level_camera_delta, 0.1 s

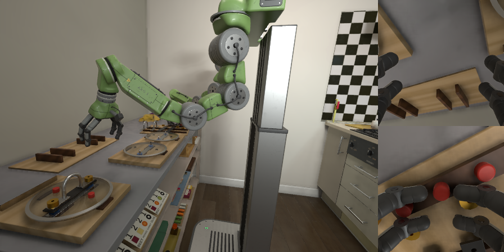R -114 324 1465, 0 100 0, 86 0 -52, 25, tips 18 -20 131, 18 20 131, -18 20 131, -18 -20 130. L -320 194 644, -28 94 20, -57 0 -82, 96, tips 18 56 146, 18 -56 146, -18 -55 147, -18 56 147. Base. Camera 344, 1 22 98, 100 -3 0

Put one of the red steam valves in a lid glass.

R500500500500500500497t500503500i500497500m500497500r500503500 L500500500500500500501t500500500i500500500m500500500r500500500 B500500500
